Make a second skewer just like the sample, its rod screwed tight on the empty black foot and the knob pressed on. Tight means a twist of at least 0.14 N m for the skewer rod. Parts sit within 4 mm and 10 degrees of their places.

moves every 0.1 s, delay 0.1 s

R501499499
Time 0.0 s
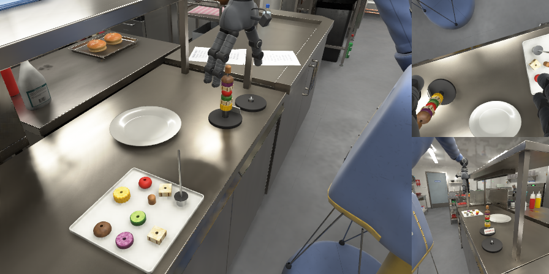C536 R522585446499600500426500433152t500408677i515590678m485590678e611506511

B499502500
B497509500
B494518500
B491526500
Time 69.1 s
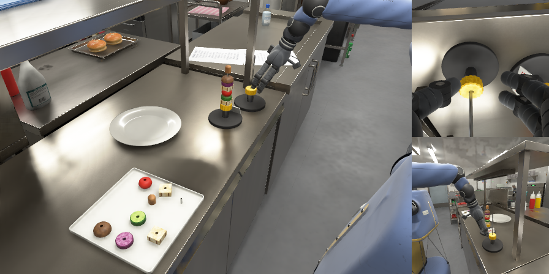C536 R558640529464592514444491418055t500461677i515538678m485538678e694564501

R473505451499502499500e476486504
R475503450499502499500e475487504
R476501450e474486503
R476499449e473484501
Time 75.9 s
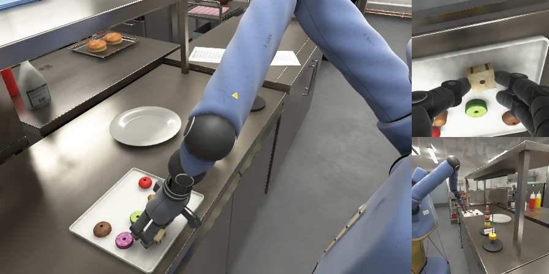C536 R470660373466593515436489424033t500476679i515529682m485534678e548526439

R502477502i500494498
R508469513t500503499e525484515
R515467525e535483525
R521471535e540486533
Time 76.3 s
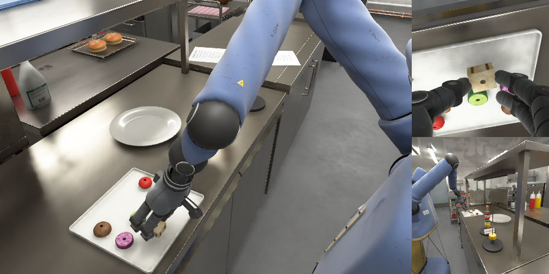C536 R472651376466593515436489424033t500476679i515529681m485534678e558520444

R523476541e543490537
R524478543e545492537
R524479543500501500500e546494536
R524478543e547496534
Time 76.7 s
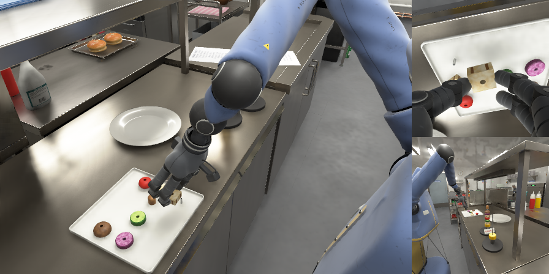C536 R483639397465593515436488424033t500476679i515528681m485534678e578516459

R524478542e548497531
R524479542e549499529
R524479542e550501527
R524479543e551502526
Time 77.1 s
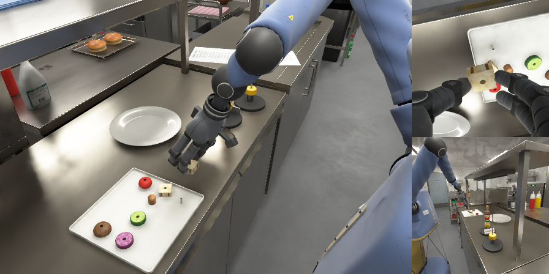C536 R494630416465593515435488425033t500476679i515528681m485534678e600515472

R524478543e551503524
R524478542e550505521
R524478542e550507519
R524478542e550508516
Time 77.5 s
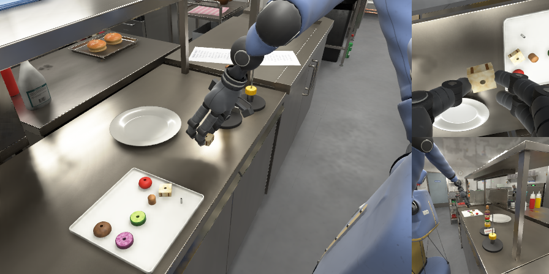C536 R504623432465593515435488425033t500476679i515528681m485534678e623517481

R524478542e549509514
R524479543500501499500e547510513
R524478543e546510510
R524479542501501500500
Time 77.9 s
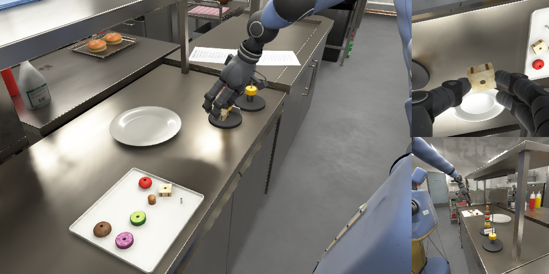C536 R517613454466593514435487425033t500476679i515528681m485534678e644521486

R524479542
R522479543e537512506
R521481545501501499500e534511504
R521483546e531512504
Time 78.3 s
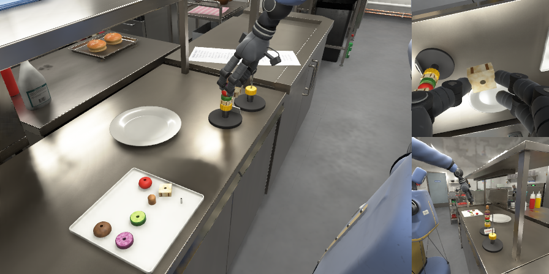C536 R526605471465593515435487425033t500476679i515528681m485534678e661526489

R520486547e529514505
R519488548e525514505
R517490549e521514505
R515492550e518513505
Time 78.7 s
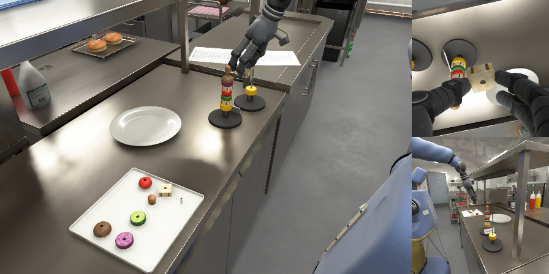C536 R536599494466593514434487425033t500476679i515528681m485534678e673532491

R514495551e514512505
R513497551e512512506
R512499551501502500500e508512506
R512500552e506512506
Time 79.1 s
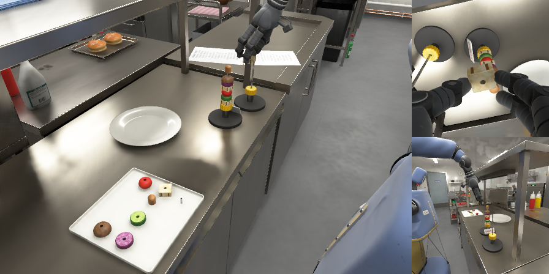C536 R542599517466593514434487426033t500476679i515528681m485534678e678537493

R511499552502501500500e504511506
R510499550e501508506
R509499545e499507505
R507499534e499505504
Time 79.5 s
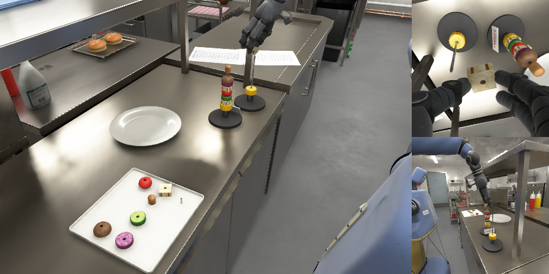C536 R548599539466593515434488426033t500476679i515528681m485534678e679540495

R505499522
R502498509
hold
R499498498
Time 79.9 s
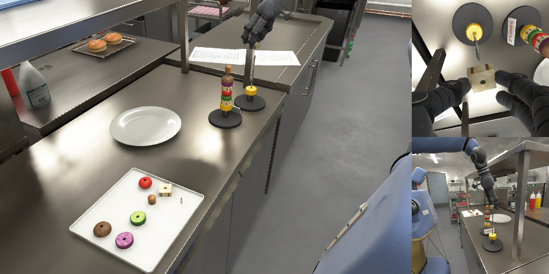C536 R549599545466593515433488426033t500476679i515528681m485534678e678541495

hold
hold
hold
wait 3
R503505496499500500500
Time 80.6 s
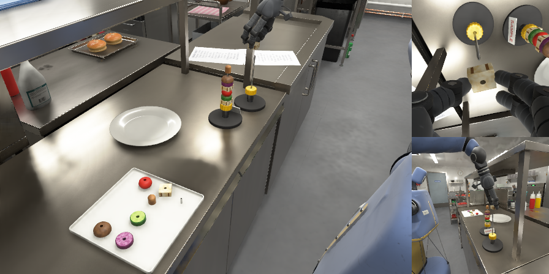C536 R549599545466593516433489426033t500476679i515528681m485534678e678541495

R506512495497500499500
R505516496
R502516498
R500516498
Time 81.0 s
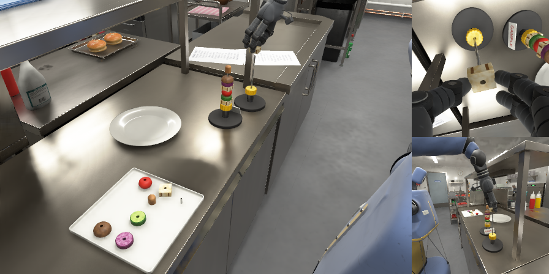C536 R551605544467593514433487427033t500476679i515528681m485534678e680545497

R500518498e505511505
R500527498500500501500e507515506
R500536498e509521508
R501543498501500501500e509524510
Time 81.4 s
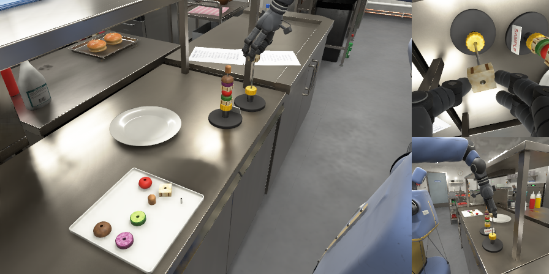C536 R551616544467593513433487427033t500476679i515528681m485534678e682550499

R501544498501500501500e509525510
R500542498e509523509
R500538497501500501500
R500527498
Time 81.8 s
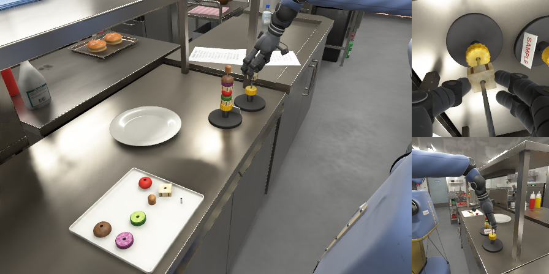C536 R551637544466593515433487427033t500476679i515528681m485534678e685559503

R500517498
R500507498
hold
hold
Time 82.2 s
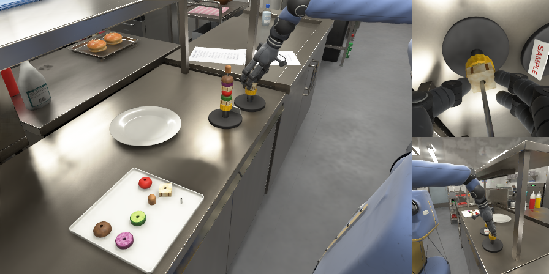C536 R551642544466593515433487427033t500476679i515528681m485534678e685561504

hold
Rt500502499i500497499
Rt500500499i500499500
Rt500498500i500502500m500502500
Rt500497500i500503500m500503500
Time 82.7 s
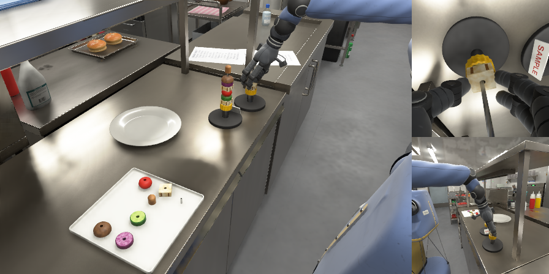C536 R551642544466593515433487427035t500474679i515529681m485534678e685561504

Rt500496500i500504500m500505500
Rt500490499i500507499m500508500
Rt500488498i500507498m500510500
Rt500492498i500504498m500505500
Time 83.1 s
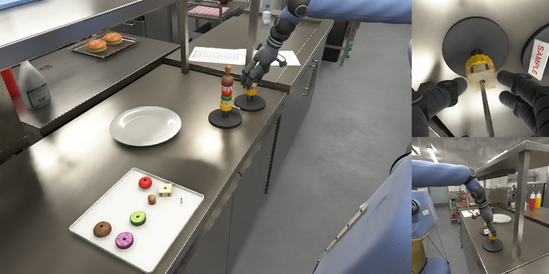C536 R551642544466593515433487427054t500463677i515536680m485543678e685561504

Rt500497499m500501500
Ri500500499m500496500
R504495495t500501500i500499499m500494500
R511489489m500493500
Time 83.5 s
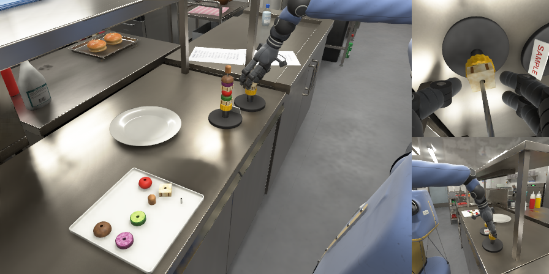C536 R551642543466593515433487427054t500462677i515536678m485541678e686562504

R518481481m500494500e520500492
R522475472e524499490
R513478463e516497492
R494489456e499492497
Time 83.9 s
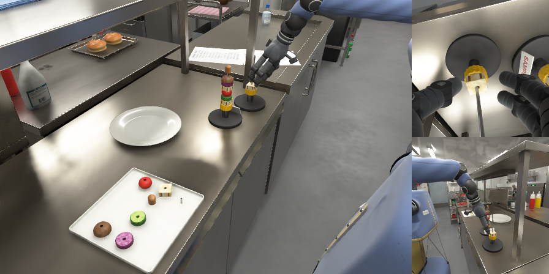C536 R558633530465592516433487427050t500463677i515535678m485536678e695561500

R478498453e483487501
R472501453e476485502
R471502453e473485502
R471502453e471485502
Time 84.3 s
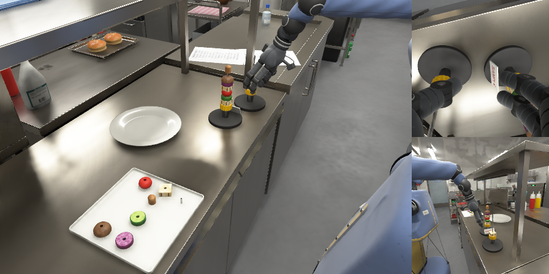C536 R548634513466593516433488427050t500463677i515535678m485535678e685553500

R471502453500500500500e468484502
R471502454e466484501
R471502454499500500500e465484500
R471502454e463485499
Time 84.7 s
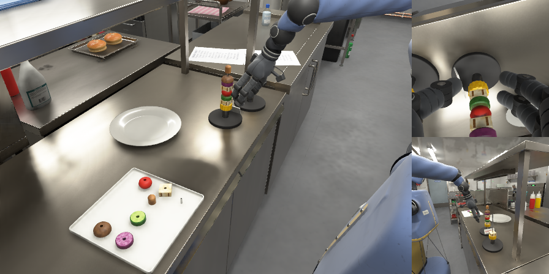C536 R533635491466593516432488427050t500463677i515535678m485535678e669544500

R471502454e461485498
R471502454500500500500e459485496
R471503454e456485494
R471502454e456486493
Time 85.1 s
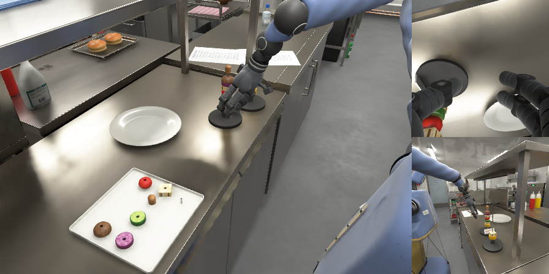C536 R522637475467593517432489427050t500463677i515535678m485535678e649535497

R471502454e455486491
R472502454e454487489
R472503454500500500500e453489487
R471502455e452490485
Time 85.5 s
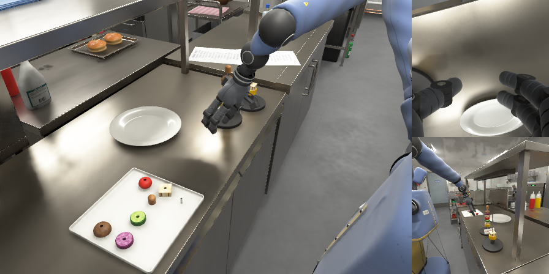C536 R509638455467593517432489428050t500463677i515535678m485535678e627528491

R471502455e452491483
R471501454e452491481
R471503454500501500500e452493480
R471503454e453494477
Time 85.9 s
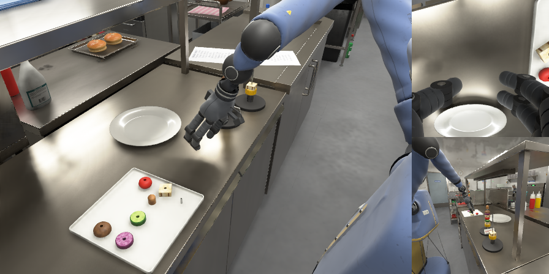C536 R496640436467593518431489428050t500463677i515535678m485535678e605523482

R471503455e455495475
R471502455e457496474
R472502455e457498473
R471502454e457499471
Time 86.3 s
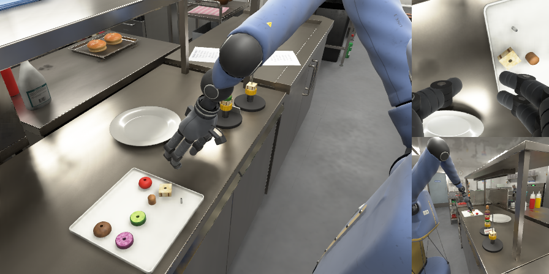C536 R483641417468593518431490428050t500463677i515535678m485535678e585520469

R471502454e459500470
R471503454e459502468
R471503455500500500500e461503467
R471503455e462504465
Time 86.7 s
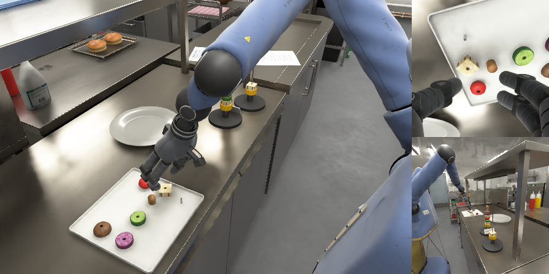C536 R468643396468593518431490429050t500463677i515535678m485535678e566520454

R472507459e465507468
R474513467500500501500
R480518480
R488518493
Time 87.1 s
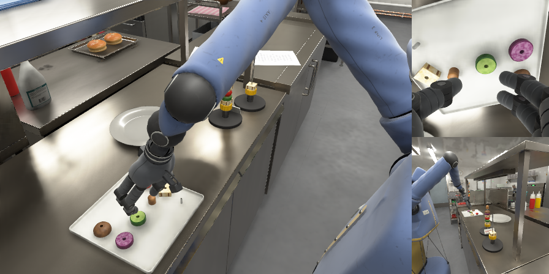C536 R458649384469593518430490429050t500463677i515535678m485535678e552523442

R495513500
R499505501
hold
hold
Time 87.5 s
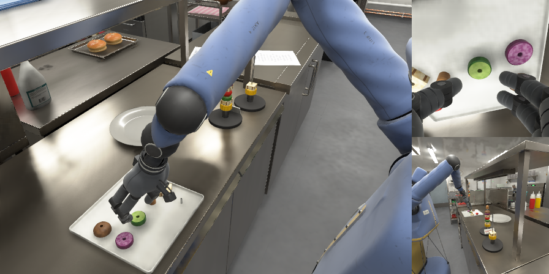C536 R457652385468593518431490429050t500463677i515535678m485535678e550526442

hold
hold
R501500500
hold
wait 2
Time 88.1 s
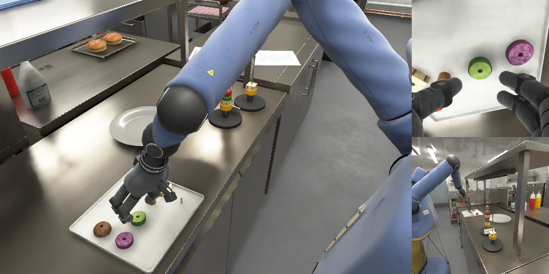C536 R457652385468593518431490429050t500463677i515535678m485535678e550526443

R500505499
R498512500
R497515501e492508499
R496514501
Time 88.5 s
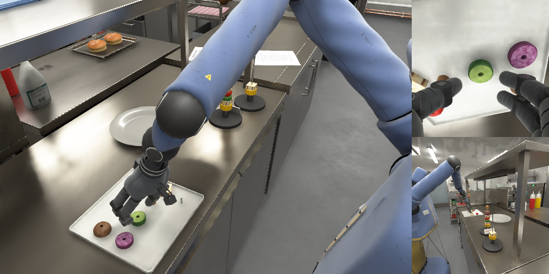C536 R457657386468593518431490429050t500463677i515535678m485535678e548528443

R496511500
R497509501
R498505501
hold
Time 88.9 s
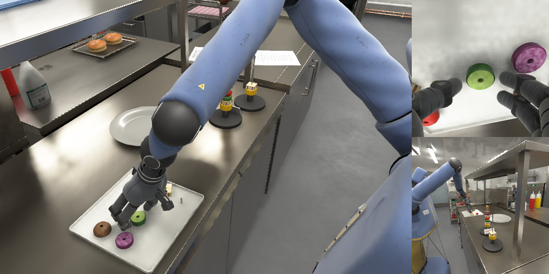C536 R455661386468593518431490429050t500463677i515535678m485535678e546531443

hold
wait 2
Rt500504501i500497501
Rt500503501
hold
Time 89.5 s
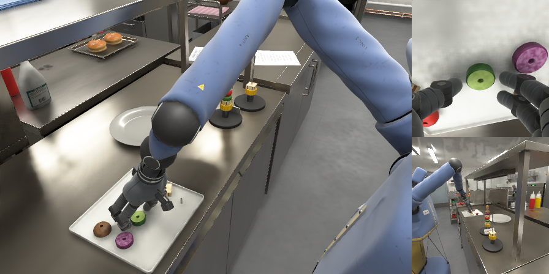C536 R455661386468593518431490429048t500465677i515534678m485535678e546531443

Rt500503501i500498501
Ri500498501
Rt500503501i500498501
Rt500503501i500498501
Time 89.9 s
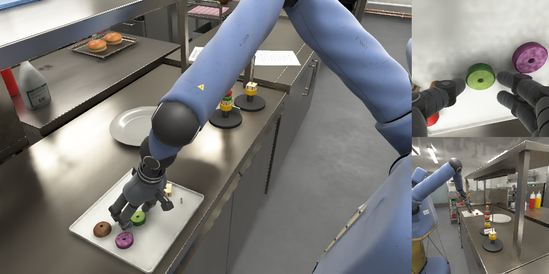C536 R455661386468593518431490429042t500469679i515531680m485535678e546531443

Rt500503501i500498501
Rt500503501i500497501
Rt500504500i500497500
Rt500504500i500496500
Rt500504500i500495500
Ri500495499
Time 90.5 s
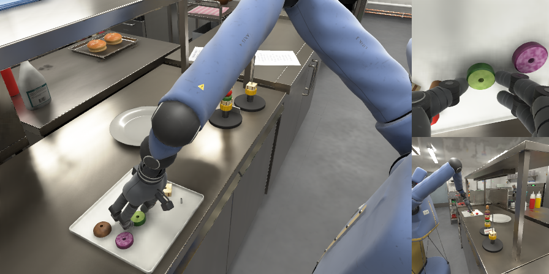C536 R455661386468593518431490429038t500472680i515529681m485535678e546531443

R501495499
R501485500
R504474505
R512468515e525482511
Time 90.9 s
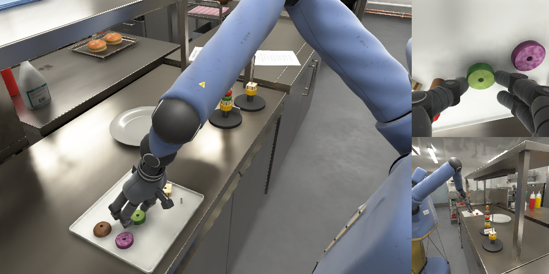C536 R456655387468593518431490429037t500472680i515528681m485535678e549528444

R520468525
R526472533
R527477538
R528478540e542490530
